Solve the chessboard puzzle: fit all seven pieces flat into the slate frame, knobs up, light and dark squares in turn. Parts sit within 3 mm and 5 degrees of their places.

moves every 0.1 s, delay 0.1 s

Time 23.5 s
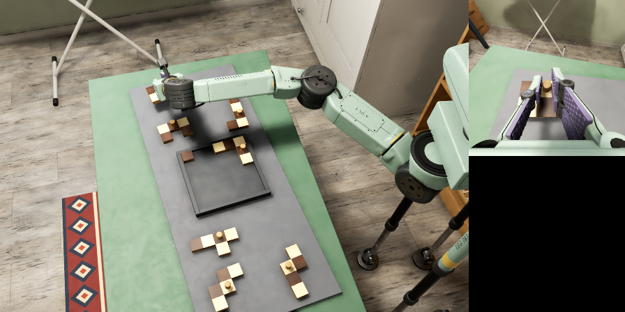C556 R445767497463558572589500546014e556740463

R528491469499482500500
R529497467499481499500
R528501467500481499500
R529501466500481499500e540496522
R529501466499481500500e538497519
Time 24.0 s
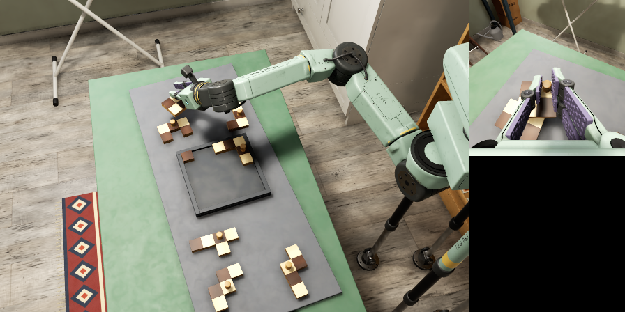C556 R460763480441558556569500573014e577735479

R529501466499480500500
R528501467499480499500
R528501467500480499500
R527500467499481500500
R527501467499481500500
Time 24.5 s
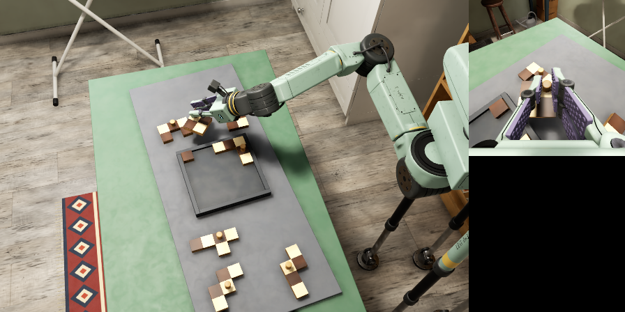C556 R474763464427558535542499591014e597735488

R528501467499480500500
R529500467500480500500
R528500467500480500500
R528501466499480499500e526507504
R527500466499480499500
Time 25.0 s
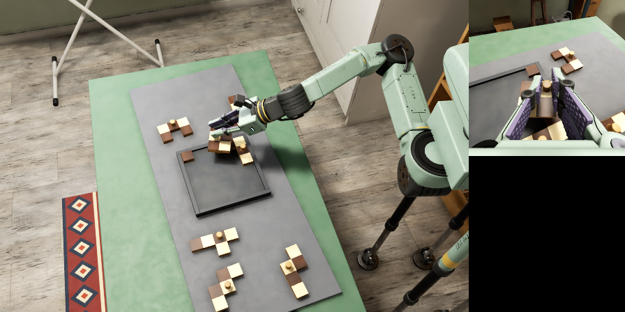C556 R490763445419558505506499600014e612739492

R527500467499480500500
R525502470499481500500
R524506472500483500500
R518512478500487500500
R512518484499491500500
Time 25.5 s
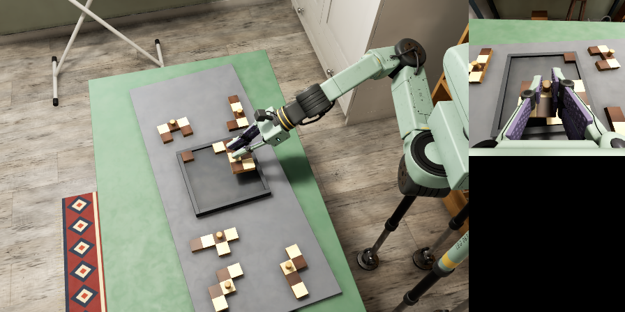C556 R503765428422559479474499596014e623745493

R506517492499495500500
R502512497
R501505499500499499500
hold
hold
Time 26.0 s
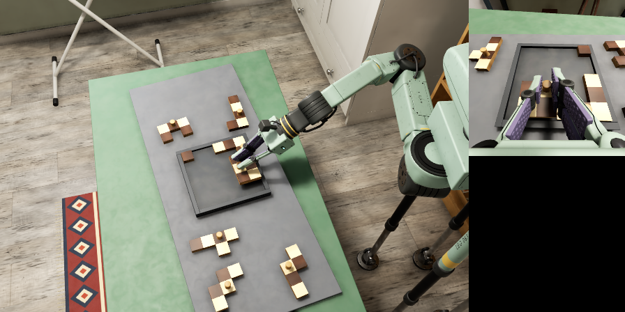C556 R506771425424559473467500594014e625751494

hold
R500501501
R500503502500501500500
R500504502
R500505500
R500506500
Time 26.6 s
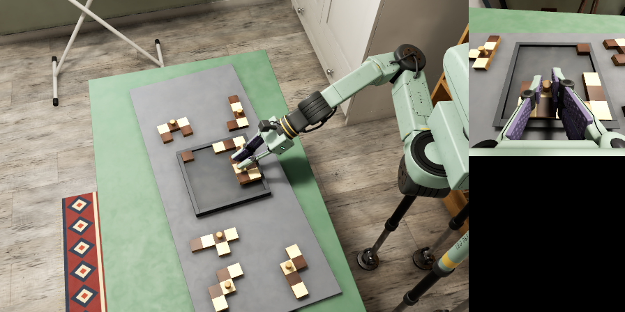C556 R506772426423559474468500595014e625751494

R500507500
R501506501
R501505501
R500504501
R500503500
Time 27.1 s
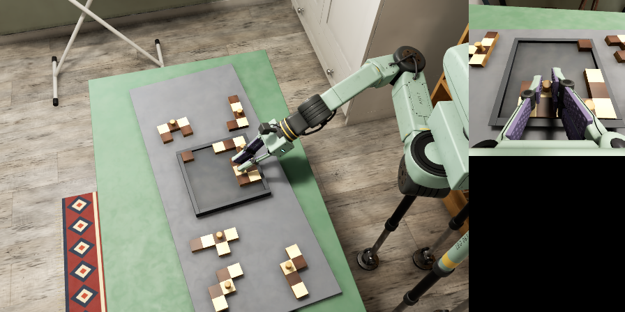C556 R506775426423559474468500595014e626753494

R500502500
R500501500500500500500
hold
hold
R500501500500500500510
R500501500500500500509
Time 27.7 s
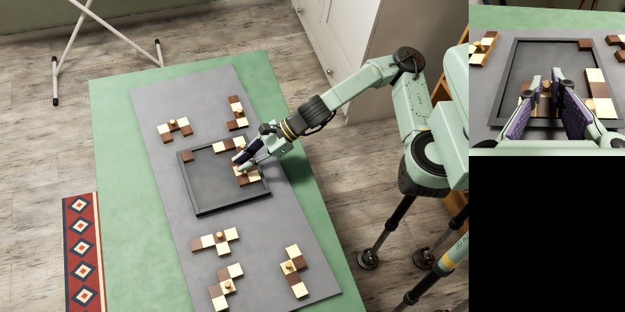C556 R506776426423559474468500595014e626753494

hold
hold
hold
hold
R500493500
R498485502
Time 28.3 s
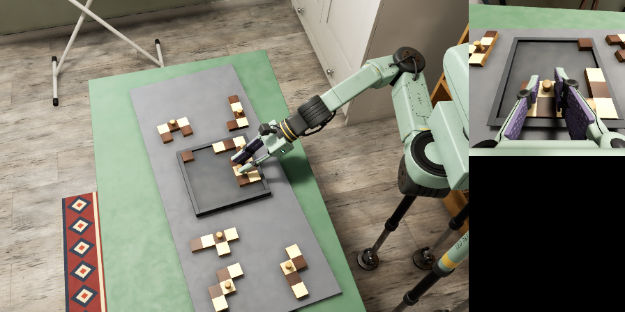C556 R506776426423559474468500595024e626754494

R488478510500503500500e493484499
R476476519500506500506e485480498
R465483528500508500500
R458492534500510500500
R456498537500511500500
